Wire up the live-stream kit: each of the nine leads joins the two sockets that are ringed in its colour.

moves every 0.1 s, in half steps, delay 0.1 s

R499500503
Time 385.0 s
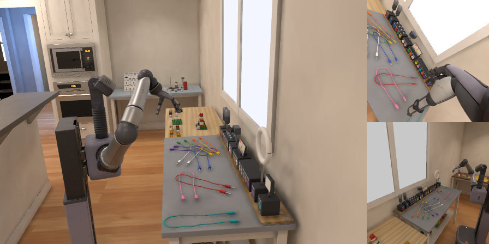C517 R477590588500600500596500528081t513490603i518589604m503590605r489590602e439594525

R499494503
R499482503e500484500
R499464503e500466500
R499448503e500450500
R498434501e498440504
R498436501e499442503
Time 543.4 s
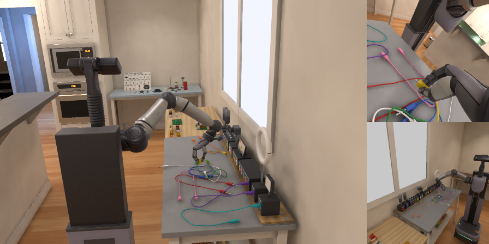C517 R516664608503598483402500479008t513530604i516551605m504550605r489545603e474584618

R504482507500470500500i500484494r501497498e477512523
R505482504500470500500t504526488r501495498e474514523
R505482504500470500500e475512520
R505482504499470498500e475514520
R505482504499472498500e475514520
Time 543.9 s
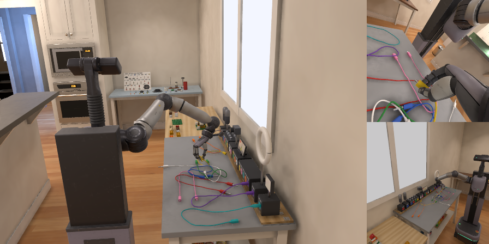C517 R518661609507598483408500461008t513529604i517550605m504549605r490544602e470586622

R505482504500470500500e476514519
R505484504500470500500e476514519
R505486504500470500500e474516518
R507488503499470498500e475516517
R508488505499470498500e477518516
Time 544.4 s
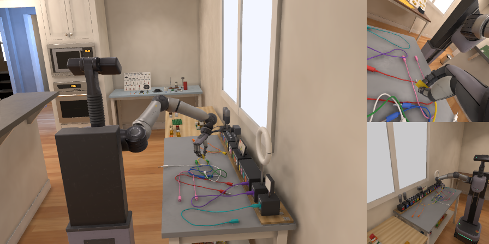C517 R519658610511598485420500440008t514529604i517551605m504549605r490543602e463589627

R508490505502470499500e477518516
R508494505502470499500e479518515
R509496504502470499500e479520515
R509500504501470497500e479522515
R510502505501470497500e481516511
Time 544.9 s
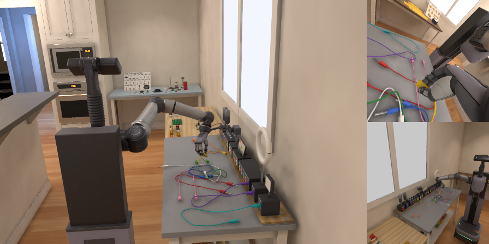C517 R522656612514598489435501424008t514529604i517551605m504549605r490543602e458593630

R510504505501470497500e485514509
R511506507502470499500e485518509
R513510506503472498500e484526512
R515516505503472498500
R515520505503470498500
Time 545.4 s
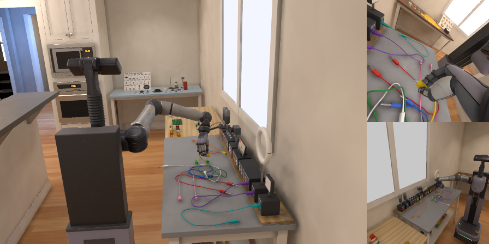C517 R525658613518598493452502412008t514529604i517551605m504549605r490543602e454597632

R516524507503470498500
R516524507505472497500
R510518505503480498500
hold
hold
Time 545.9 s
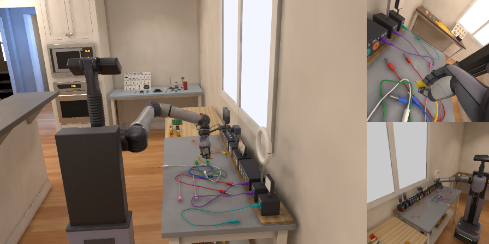C517 R528663615520598499470505405008t514529604i517551605m504549605r490543602e453598633

hold
hold
R506512499504492500500
R513526502506482499500
R518536503506474499500
R520540507506472499500
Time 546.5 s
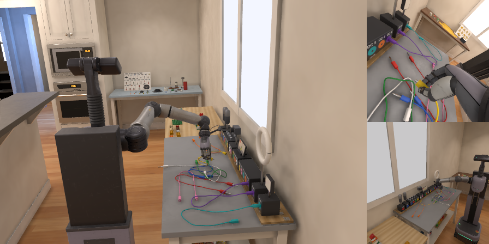C517 R529666615520598503476507403008t514529604i517551605m504549605r490543602e454599633

R521540508506470499500
R521540508506472499500
R519536508506474499500
R515532505506478499500
R511524503504482500500
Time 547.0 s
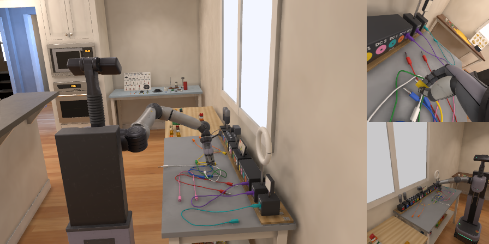C517 R534674617519598510496511401008t514529604i517551605m504549605r490543602e455601633

R508516502503488501500
R505508501502492499500
R503504501
hold
R497500499500498500500
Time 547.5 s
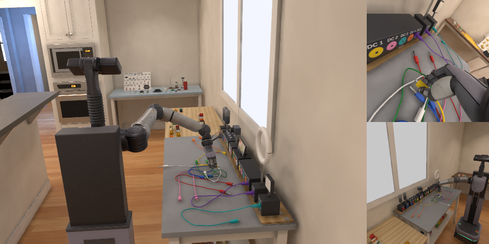C517 R536678618518597514504513401008t514529604i517551605m504549605r490543602e456602633

hold
hold
hold
R521502499501498495500
R543506502501494490500
